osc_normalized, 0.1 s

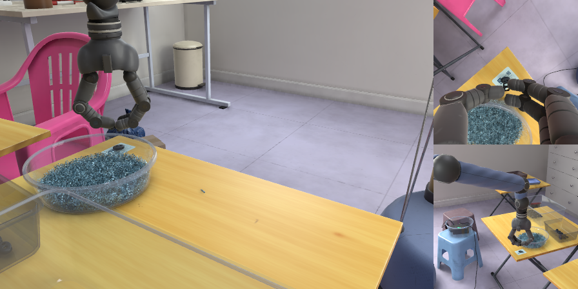R 707 -687 601, 0 0 -100, -73 68 0, 2, tips 0 -14 159, 15 12 161, -15 8 159. Camera 1176 -109 877, -75 -53 -40, -57 82 -1

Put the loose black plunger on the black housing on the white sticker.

[-0.001, 0.000, -0.008, 0.000, 0.000, 0.000, 1.00, 0.000, 0.000, 0.000, 0.000, 0.000, 0.000, 0.000, 0.000, 0.000]
